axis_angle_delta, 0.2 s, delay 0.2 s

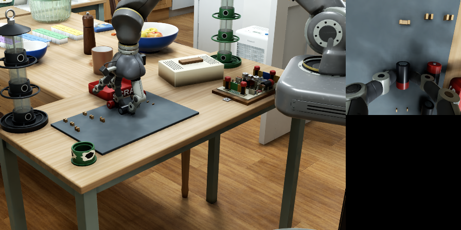R 630 39 795, 8 -3 -100, 91 -42 9, 22, tips 0 -24 176, 30 122 160, 0 21 179, -30 125 157. Base. Camera -20 1280 1403, 34 -84 -42, -93 -37 1

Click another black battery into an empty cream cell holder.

position: 0.0 -0.1 0.1; gripper: 0.3; thumb: 0.0 2.4 -1.0; index: 0.0 -1.1 0.8; middle: 0.0 -3.5 -1.9; ring: 0.0 -1.2 1.0
base: 0.0 0.0 0.0
